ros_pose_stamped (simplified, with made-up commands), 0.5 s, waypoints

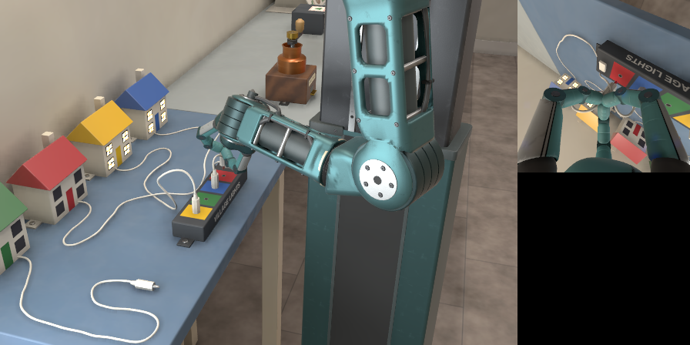R -107 -308 84, -33 -60 -73, 94 -15 -30, 1, tips 0 -10 137, 5 3 134, -9 5 137. Base. Camera 766 247 606, -77 -42 -48, -48 88 0
pose: {position: {x: -0.1069, y: -0.3078, z: 0.0843}, orientation: {x: 0.672, y: 0.642, z: -0.352, w: 0.111}}
gripper: {position: 0.0010}
thumb: {thumb_x: 0.0000, thumb_y: -0.0100, thumb_z: 0.1369}
index: {index_x: 0.0051, index_y: 0.0030, index_z: 0.1338}
middle: {middle_x: -0.0090, middle_y: 0.0052, middle_z: 0.1369}
base: {forward: 0.0000, left: 0.0000, turn_left: 0.000}

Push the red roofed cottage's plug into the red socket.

pose: {position: {x: -0.1070, y: -0.3080, z: 0.0788}, orientation: {x: 0.664, y: 0.647, z: -0.359, w: 0.107}}
gripper: {position: 0.0000}
thumb: {thumb_x: 0.0000, thumb_y: -0.0016, thumb_z: 0.1311}
index: {index_x: -0.0009, index_y: 0.0000, index_z: 0.1298}
middle: {middle_x: 0.0009, middle_y: -0.0007, middle_z: 0.1295}
base: {forward: -0.0002, left: 0.0000, turn_left: -0.001}
